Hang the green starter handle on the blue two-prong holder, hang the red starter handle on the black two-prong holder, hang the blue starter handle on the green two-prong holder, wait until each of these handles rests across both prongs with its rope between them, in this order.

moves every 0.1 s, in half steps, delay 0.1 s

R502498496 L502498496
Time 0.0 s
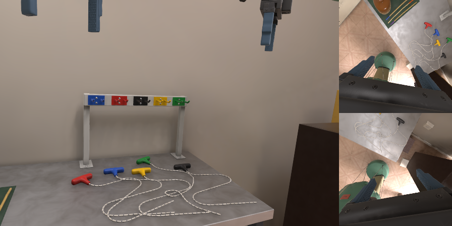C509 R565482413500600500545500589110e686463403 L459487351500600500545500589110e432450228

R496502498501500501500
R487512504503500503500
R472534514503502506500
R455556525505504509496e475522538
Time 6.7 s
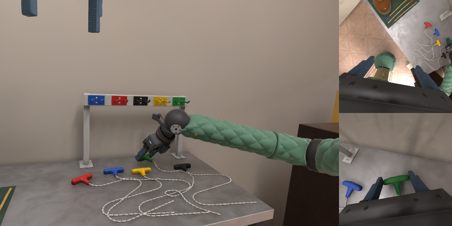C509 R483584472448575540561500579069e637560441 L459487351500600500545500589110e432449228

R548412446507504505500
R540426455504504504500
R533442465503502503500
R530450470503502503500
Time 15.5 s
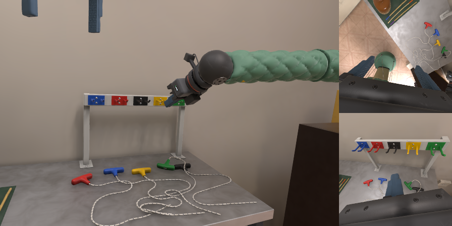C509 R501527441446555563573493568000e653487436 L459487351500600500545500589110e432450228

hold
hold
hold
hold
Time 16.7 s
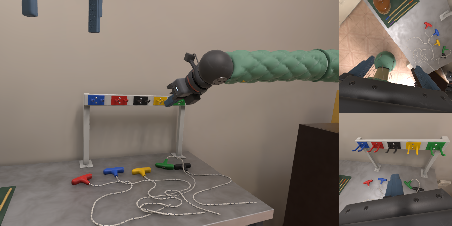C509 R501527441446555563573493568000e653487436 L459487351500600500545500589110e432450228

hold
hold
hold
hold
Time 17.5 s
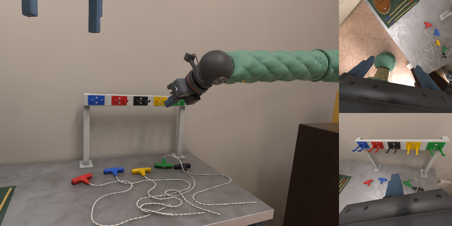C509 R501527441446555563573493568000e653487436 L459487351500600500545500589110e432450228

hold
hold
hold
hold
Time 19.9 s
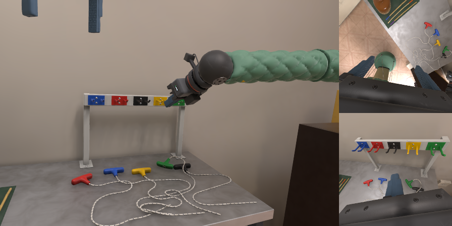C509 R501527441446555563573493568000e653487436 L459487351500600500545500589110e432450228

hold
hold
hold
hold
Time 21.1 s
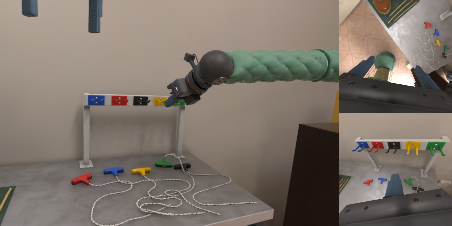C509 R501527441446555563573493568000e653487436 L459487351500600500545500589110e432450228

hold
hold
hold
hold
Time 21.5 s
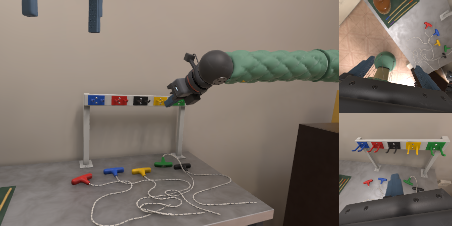C509 R501527441446555563573493568000e653487436 L459487351500600500545500589110e432450228

hold
hold
hold
hold
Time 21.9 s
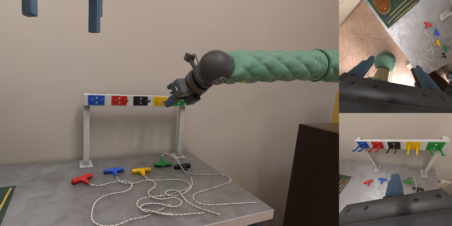C509 R501527441446555563573493568000e653487436 L459487351500600500545500589110e432450228

hold
hold
hold
hold
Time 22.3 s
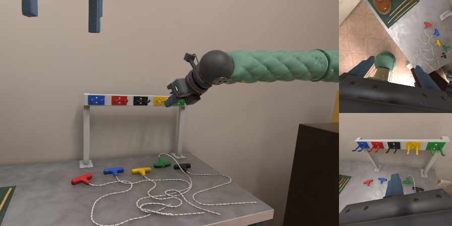C509 R501527441446555563573493568000e653487436 L459487351500600500545500589110e432450228

hold
hold
hold
hold
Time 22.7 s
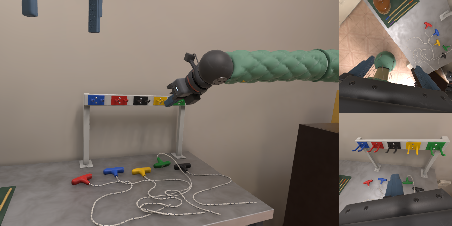C509 R501527441446555563573493568000e653487436 L459487351500600500545500589110e432450228

hold
hold
hold
hold
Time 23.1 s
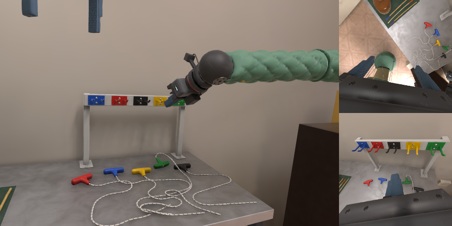C509 R501527441446555563573493568000e653487436 L459487351500600500545500589110e432450228

hold
hold
hold
hold
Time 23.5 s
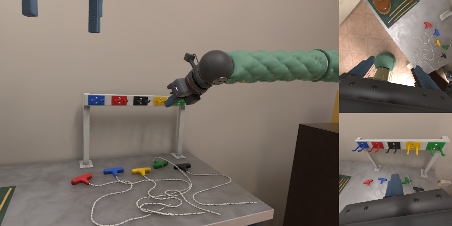C509 R501527441446555563573493568000e653487436 L459487351500600500545500589110e432450228

hold
hold
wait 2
R500500494497500500500
R500506492494498500500
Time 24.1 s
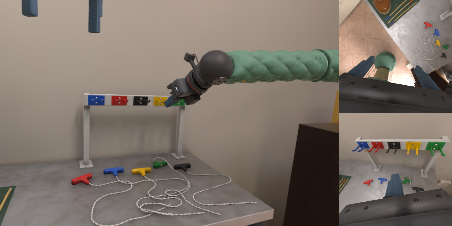C509 R501527441446555563573493568000e653487436 L459487351500600500545500589110e432450228

R501510486492498500500e494498503
R501514483489496499500e494494500
R498518477485496498500e491494502
R497524473482494498500e491496502
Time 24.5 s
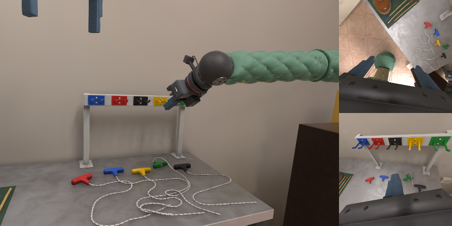C509 R501530440445558560572496569000e653487436 L459487351500600500545500589110e432450228

R497528470479494498500e491496502
R496528466475494499500e491496502
R496530460472494499500e491494502
R497530455469494501500e493494501
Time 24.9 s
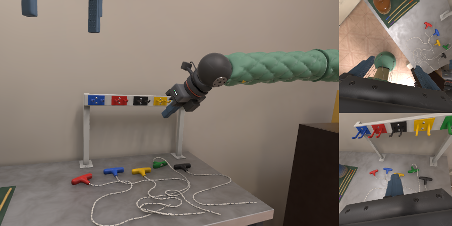C509 R500536433444568547569506572000e653486436 L459487351500600500545500589110e432450228

R495530450466494501500e491496502
R496528447463496501500e493496504
R496524442459496502500e491496502
R496522439455496503500e493496501
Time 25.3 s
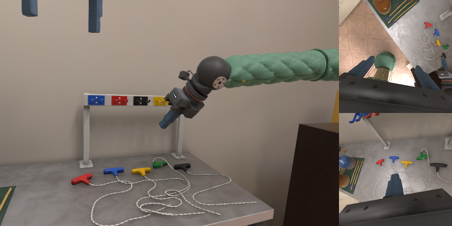C509 R499543424442577528566524571000e653485435 L459487351500600500545500589110e432450228

R493514439453498505500e491498502
R492510437452500506500e489496502
R490504436450504507500e490498504
R487496438450506507500e491498505
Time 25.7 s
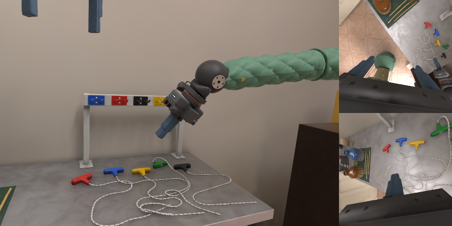C509 R497547412440580501564548560000e652483435 L459487351500600500545500589110e432450228

R486488445450508510500e490500504
R483480451446512511500e493500504
R481474458446516511500e491504505
R478470466446518511500e490506507
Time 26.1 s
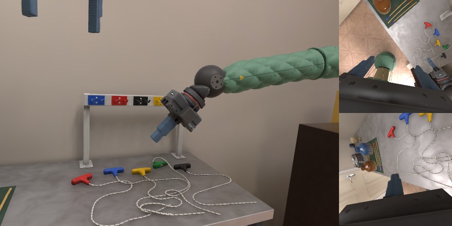C509 R494546401434572478563569534000e652480434 L459487351500600500545500589110e432449228

R474468477448522512500e490508507
R474466492448526512500e493510507
R472464501447530510500e491512508
R472464514450534510500e493508507
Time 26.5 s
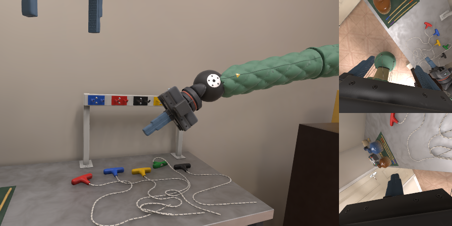C509 R489541396425557466561580500000e651478434 L459487351500600500545500589110e432450228

R475470526451538509500e491506505
R475476538453540508500e490508507
R476482548454542506500e491508508
R482488557456544502500
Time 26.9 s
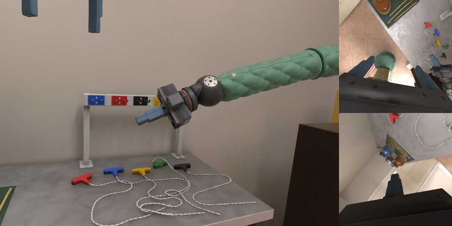C509 R483535401414539468550575457000e651477434 L459487351500600500545500589110e432450228

R487498566457546501500
R494506570460548498500e488502505
R502516574462550497500e488502505
R509524575464550493500e487496504
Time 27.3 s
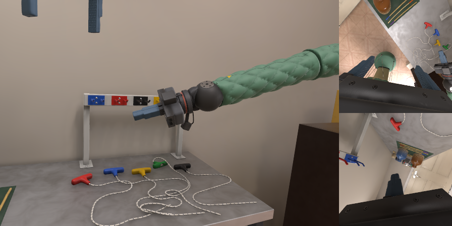C509 R479534416405531489527554420000e650476434 L459487351500600500545500589110e432450228

R515532573467548490500e488498505
R522538569468548489500e488500505
R529544565469546487500e487496504
R535546560472544484500e487494504
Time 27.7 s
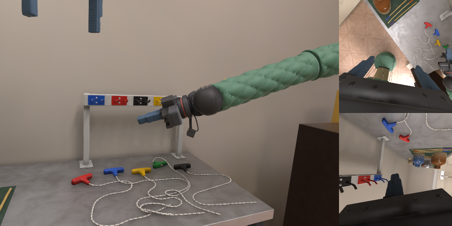C509 R481541432408537513498531405000e650475433 L459487351500600500545500589110e432450228

R540548553473542482500e484494503
R543550545475540482500e486496505
R548550538475538482500e484496503
R551552532477538480500e486498505
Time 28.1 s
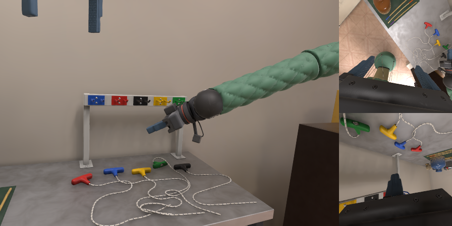C509 R488550442418550529475514404000e649474433 L459487351500600500545500589110e432450228

R550548525478534479500e487498506
R550544517480532481500e484498506
R549538512482528484500e484494503
R546536507484524482500e486500505
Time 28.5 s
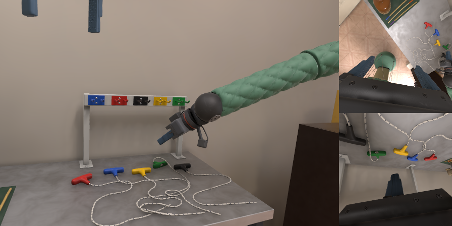C509 R497562449435566538453504412000e648472433 L459487351500600500545500589110e432449228

R544532504485522484500e487502506
R540528502485520484500e485504508
R535524500488516487500e487504506
R533520497489514488500e490506507
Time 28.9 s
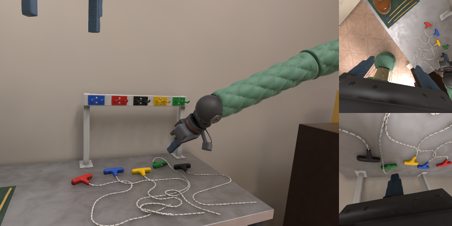C509 R507570451451578540437500422000e648471432 L459487351500600500545500589110e432449228

R526514496492512491500e490506507
R523510495493510493500e490508507
R516508497495506494500e491510508
R510502496496504496500
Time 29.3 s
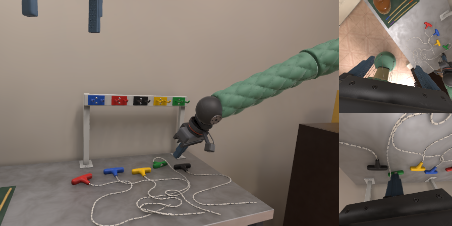C509 R513575451460583538430500428000e647470432 L459487351500600500545500589110e432450228

hold
hold
hold
R488502511
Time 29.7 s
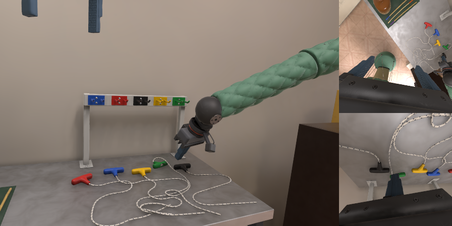C509 R514575451463585537429500429000e647470432 L459487351500600500545500589110e432450228

R475510523
R461520538
R455526543
R458530538501502501500
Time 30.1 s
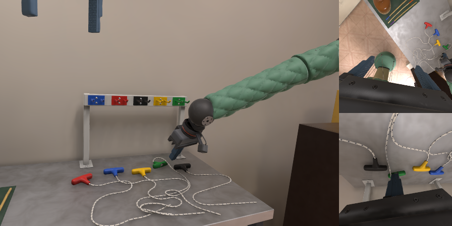C509 R509578455463585537429500429000e643475436 L459487351500600500545500589110e432450228

R468528527
R481524517
R488522511500500500540
R497512503500500500540
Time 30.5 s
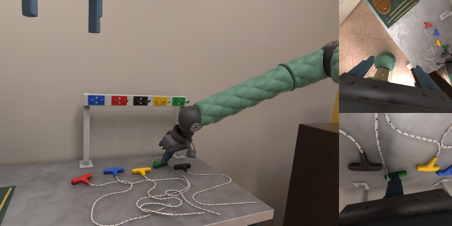C509 R502585463463585538429500430000e636481440 L459487351500600500545500589110e432449228

R500502500500500500540
R501496499501500501540
R501496499501500501540
R503496497501500499531
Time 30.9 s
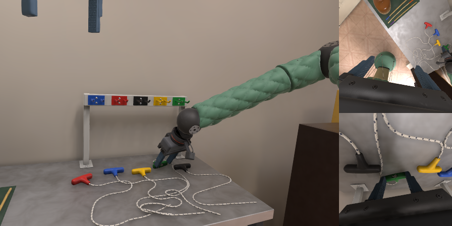C509 R501587463463585538429500430063e634482441 L459487351500600500545500589110e432450228

hold
R502494496500500500500
hold
R501496499
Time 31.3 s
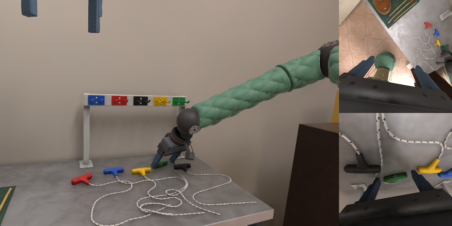C509 R501587463463585538429500430084e634482441 L459487351500600500545500589110e432450228

hold
hold
hold
R498500504500500500497
R494504511500500500496
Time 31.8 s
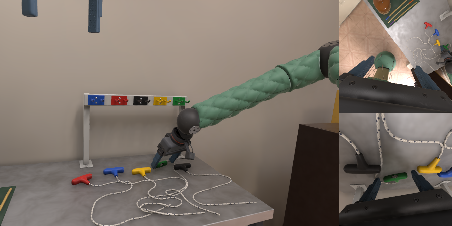C509 R501587463463585538429500430084e634482441 L459487351500600500545500589110e432450228

R491506514
R491506511
hold
R500498500
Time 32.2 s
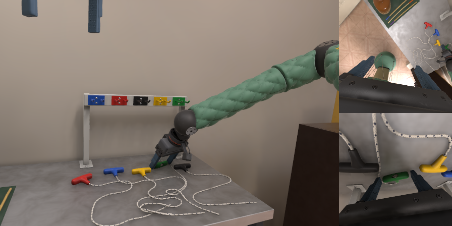C509 R499589466463585538429500430080e631482442 L459487351500600500545500589110e432450228

R501498499
R501498499500500500460
R501498499500500500460
R501498499500500500460
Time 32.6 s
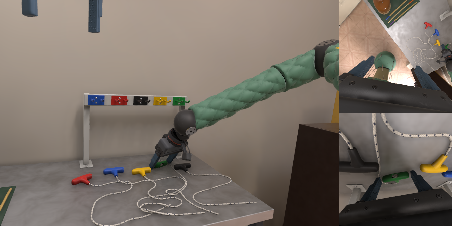C509 R499589466464585538429501430078e630481442 L459487351500600500545500589110e432450228

R501498499499500501460
R500498497499500501490
R500498497499500501490
R500498497500500500490
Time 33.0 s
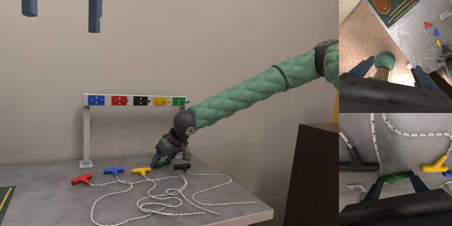C509 R499589466464585538428501430069e630481442 L459487351500600500545500589110e432450228

hold
hold
R503498497
hold
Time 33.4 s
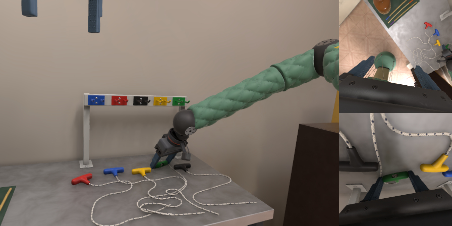C509 R499589466464585538428501430069e630481442 L459487351500600500545500589110e432450228

hold
R509476486496506504500e511512501
R517456477494516508500
R522452464491524514500
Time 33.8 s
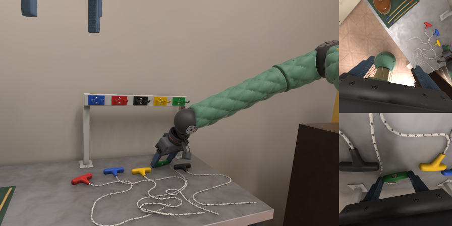C509 R499588466464585538427500431069e632482442 L459487351500600500545500589110e432450228

R521460454488530514500
R515470451487534515500
R514474453487534515500
R511476455488536516500
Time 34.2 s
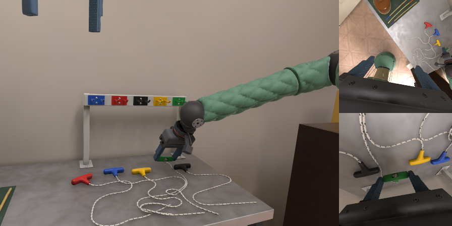C509 R503580458463584539416487448069e641488441 L460486351500600500545500589110e432450228

R510472461488534516500
R509470465488534516500
R507466469488534516500
R503464473488534516500
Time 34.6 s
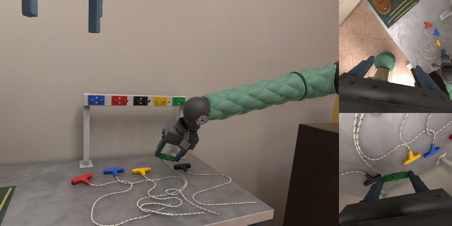C509 R504575450463584540408473472069e646495441 L459487351500600500545500589110e432450228

R500464476488534516500
R500464479489534518500
R499462482489534518500
R498460483489534518500
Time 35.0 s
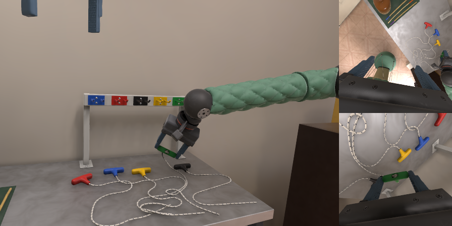C509 R504568444463582542409458501069e647498441 L459487351500600500545500589110e432450228

R498458483489534518500
R497458481489534518500
R495460483489534518500
R494460484491532517500
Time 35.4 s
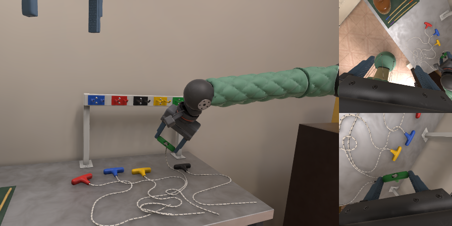C509 R503560441463581545418448526069e646497441 L459487351500600500545500589110e432450228

R491456484489534518500
R488456484489534518500e472462501
R487456485491534519500e467460500
R484458485491532519500
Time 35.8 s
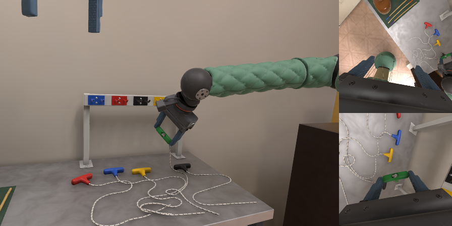C509 R500552439464580548435442549069e642490441 L459487351500600500545500589110e432450228

R481454485491532519500
R479452486491532519500
R477452486491532519500
R472450487490534522500
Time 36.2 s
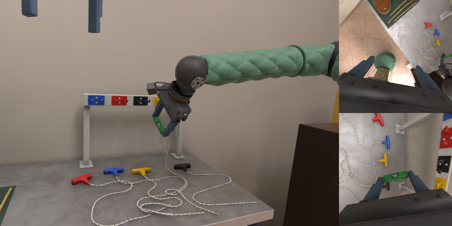C509 R496543436464578551457438566069e637481440 L459487351500600500545500589110e432450228

R469452487492532521500
R468450489492532521500
R468450489492532521500
R467450487493532522500
